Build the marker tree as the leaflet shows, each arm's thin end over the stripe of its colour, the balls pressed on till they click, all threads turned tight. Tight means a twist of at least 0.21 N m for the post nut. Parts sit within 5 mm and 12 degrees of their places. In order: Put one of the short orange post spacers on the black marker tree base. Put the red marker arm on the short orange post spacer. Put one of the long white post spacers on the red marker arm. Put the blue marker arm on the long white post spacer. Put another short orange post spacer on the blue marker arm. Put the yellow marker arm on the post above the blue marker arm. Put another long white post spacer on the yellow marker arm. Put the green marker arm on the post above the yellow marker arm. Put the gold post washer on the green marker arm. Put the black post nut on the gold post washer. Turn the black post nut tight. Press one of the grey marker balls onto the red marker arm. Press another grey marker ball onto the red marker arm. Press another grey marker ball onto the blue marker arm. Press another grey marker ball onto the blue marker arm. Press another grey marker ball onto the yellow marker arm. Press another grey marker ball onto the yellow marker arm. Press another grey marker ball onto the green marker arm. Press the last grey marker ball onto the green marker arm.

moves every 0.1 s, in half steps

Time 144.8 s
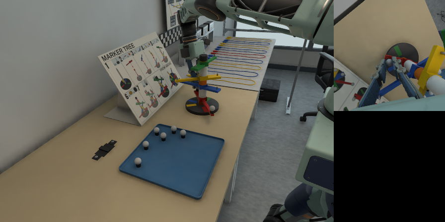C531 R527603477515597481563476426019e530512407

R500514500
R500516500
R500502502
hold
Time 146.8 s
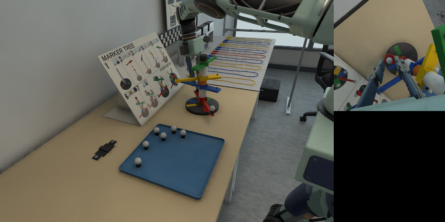C531 R526599477515597482563477426032e530510406

R469428493500490500500
R446424472500480500500
R426430447500468502500
R419440427498460500500e453454423
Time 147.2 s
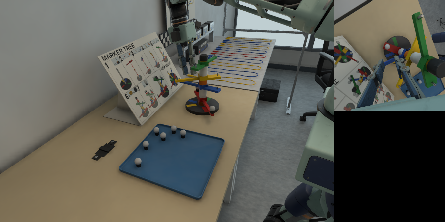C531 R516583472516597484573477436032e526500399

R420454411498456500500e447456408
R430476401500454500500e451454396
R442498390500452500500e457454385
R457518383498450498500e467460385
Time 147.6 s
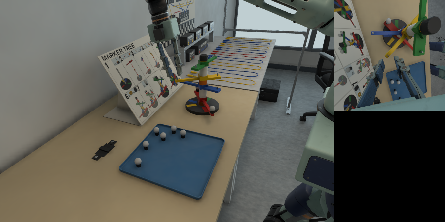C531 R502577453520598490589478461032e516490376

R468534381498450498500e475466386
R476548382500454498500
R483556387500456498500
R490562397498460498500
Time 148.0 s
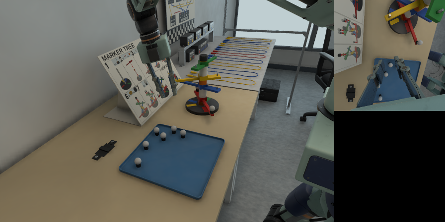C531 R495587424523597500597477500032e512483352

R498562420498468500500
R503560448500478500500
R507552471500488500500e491518480
R506538489
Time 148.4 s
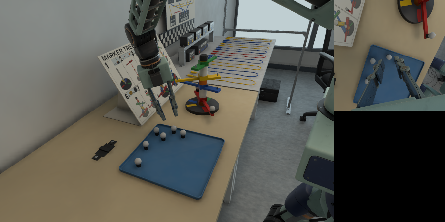C531 R495599412523597504596477517032e511484342

R504518499
hold
R500502500
hold
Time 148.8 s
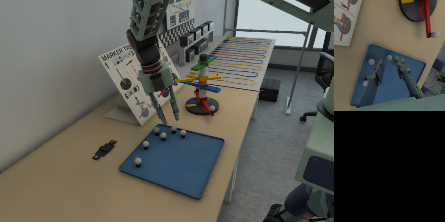C531 R496603411523597504596477517032e510485343

hold
R502510500
R506522501
R508536503
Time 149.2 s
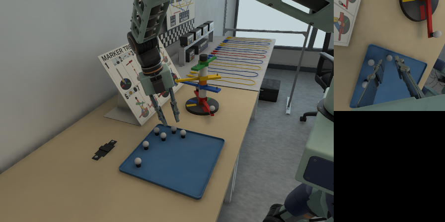C531 R497605411523597504596477517032e510486343

R510542504500502498500
R508536501
R504522501500500500480
R502510500
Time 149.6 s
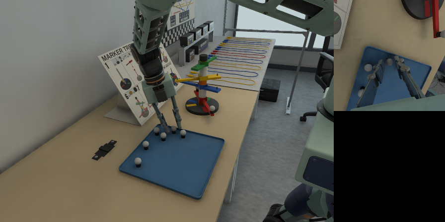C531 R498613412524597504596476517032e508491345

R502504500
hold
R500502500
hold
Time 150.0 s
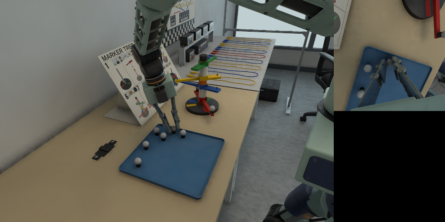C531 R498613412524597504596476517019e508491345

R500502500500500500492
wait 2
R500490500
R500472502
R502446513500494500500
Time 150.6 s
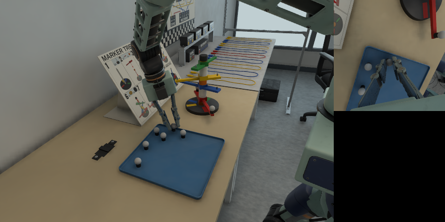C531 R498609412524597504596476517019e509489345

R503426529500488500500e516462501
R507412552498478500500e520460514
R510404573498470498500
R511406587498466498500
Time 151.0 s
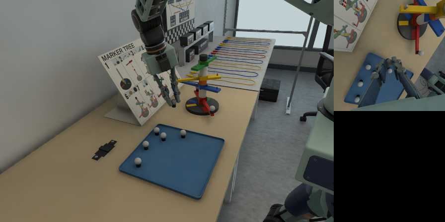C531 R499592423523597507592476532019e513480348

R514412596500462500500
R516422604500460500500
R517436611500460500500
R516460620502458500500e518504572
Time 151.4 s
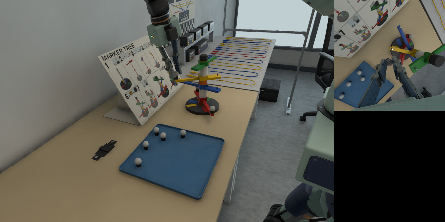C531 R503573449519597513576477561019e520473362

R517484623502460500500
R517510613502466500500
R517532602502470502500
R510546571504478503500
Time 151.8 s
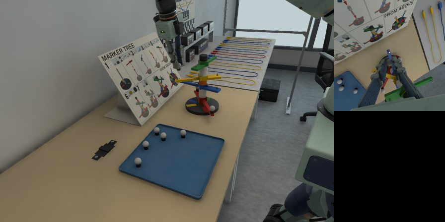C531 R507576472515597517559477578019e523479380

R505552541504488503500
R501544516502494500500
R499530504
R498514498
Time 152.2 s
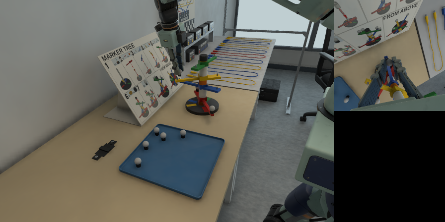C531 R507584476514597519555476580019e524484385

R498504498
hold
hold
R500502500
R500508500
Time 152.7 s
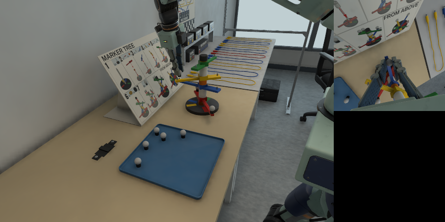C531 R507585476514597519555476580019e523485385

R500512500
R500512500
R500512500
R500512500
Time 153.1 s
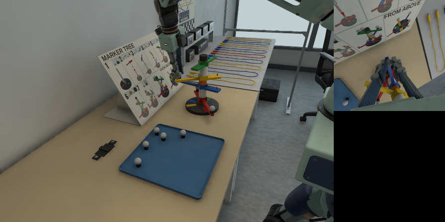C531 R507587476514597519555476580019e523486386

R500510500
R500508500
R500508500
R500510500
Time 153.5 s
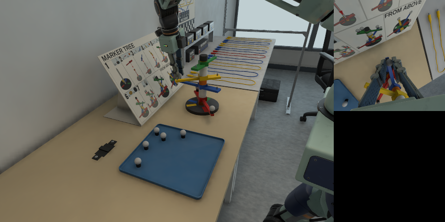C531 R507589476514597519555476580019e523486386

R500512500
R500516500
R500518500
R500502502500500500500
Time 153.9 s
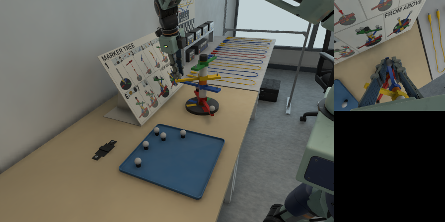C531 R507589476514597520555476580019e523487386

hold
hold
hold
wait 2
R500500500500500502500
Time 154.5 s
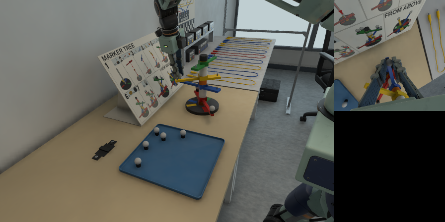C531 R507589476514597520555476580019e523486386

R500498500
hold
hold
R500498500500500500513
hold
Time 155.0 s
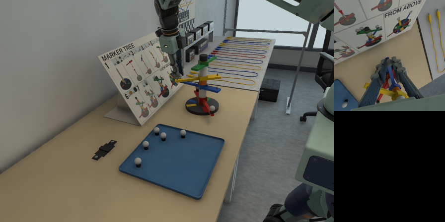C531 R507589476514597520555476580019e523486385

hold
R500500500
hold
hold
